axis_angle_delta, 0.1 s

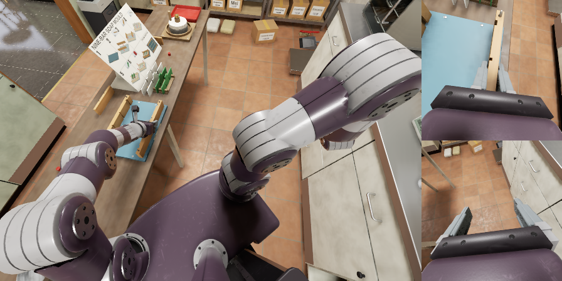R 98 -585 232, 49 -64 -60, -77 -64 6, 94. L 559 -62 46, 51 -51 -70, -71 -71 0, 22. Base. Camera -6 -38 769, 39 -26 -88, -56 -83 0

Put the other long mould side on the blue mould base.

right position: 0.0 0.0 0.0
left position: 0.0 0.0 -0.1; rotation: 0.86 0.51 0.00 0.1; gripper: 3.3
